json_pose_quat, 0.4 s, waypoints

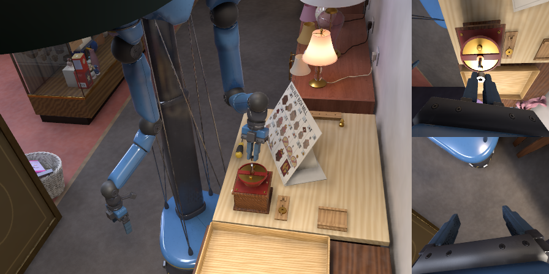R 131 -449 702, 0 0 -100, 98 22 0, 94. L 450 58 1044, 15 -27 -95, 87 49 0, 16. Base. Camera 1445 -656 2111, -70 37 -61, 53 84 -10
{"right": {"position": [0.131, -0.449, 0.702], "rotation": [0.001, 0.624, 0.781, -0.001], "gripper": 0.094}, "left": {"position": [0.450, 0.058, 1.044], "rotation": [0.135, 0.496, 0.854, -0.079], "gripper": 0.016}, "base": [0.000, 0.000, 0.000]}

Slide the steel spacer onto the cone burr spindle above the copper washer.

{"right": {"position": [0.132, -0.449, 0.702]}, "left": {"position": [0.446, 0.054, 1.028], "rotation": [0.135, 0.500, 0.852, -0.080], "gripper": 0.000}}
